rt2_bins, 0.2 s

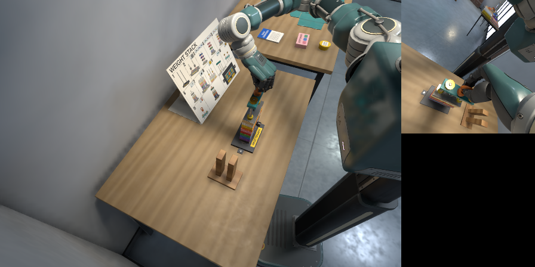R 284 -233 298, 0 0 -100, -96 29 0, 0, tips 15 42 123, 23 52 125, 7 52 125, -9 40 63, -21 38 54. Base. Camera 338 371 868, 15 -55 -82, -98 -21 -4

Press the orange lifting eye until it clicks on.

0 128 128 125 128 128 127 255 128 127 128 128 128 128 128 128 128 128 128 128 128 128 128 128 128 128
